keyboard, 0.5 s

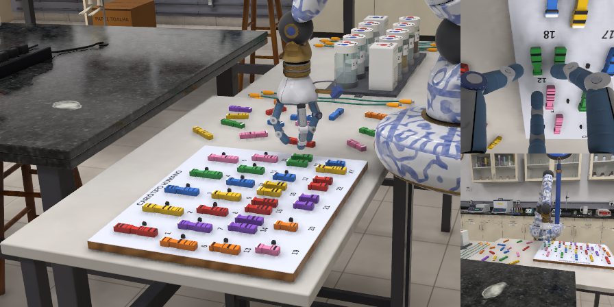R 120 586 1611, 0 100 1, -80 0 -60, 40, tips 0 -28 146, 24 14 146, -24 14 146. Base. Camera 1506, -2 35 93, 100 5 0

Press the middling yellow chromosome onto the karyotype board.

> a22 w61 e2
